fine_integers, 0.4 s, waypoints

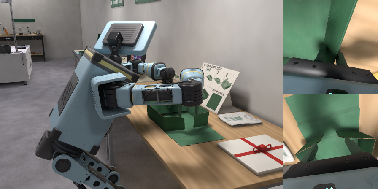R 494 -162 900, 0 0 -100, -100 0 0, 89. L 495 116 857, 0 -5 -100, -1 100 -5, 31. Base. Camera -182 -1409 1404, 30 91 -27, 95 -32 -1
49411,-16212,89972,-22128,22233,12,8867,49519,11562,85672,-187,31380,-754,3060,0,0,0

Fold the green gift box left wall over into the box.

49422,-16204,89920,-22122,22229,22,8876,49526,11682,84375,-183,31419,-37,2480,-4,11,3
